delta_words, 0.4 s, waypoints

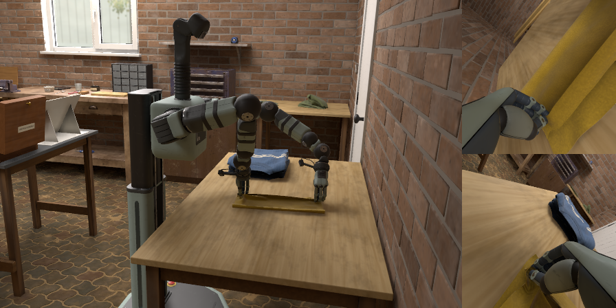R 54 621 1663, 1 100 2, 12 -2 99, 0, tips 15 40 102, 17 49 106, 4 44 104, -11 41 102. L 367 620 1622, 0 100 1, 13 -1 99, 0, tips 13 -42 101, 19 -48 106, 3 -45 105, -10 -40 102. Base. Camera 1438, 1 26 97, 100 -2 0

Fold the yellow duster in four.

R down 2t502523486i499479490m500494497r500500500 L down 3 near 1 open 1t504480488i497520491m501508496r500500500 B500500500
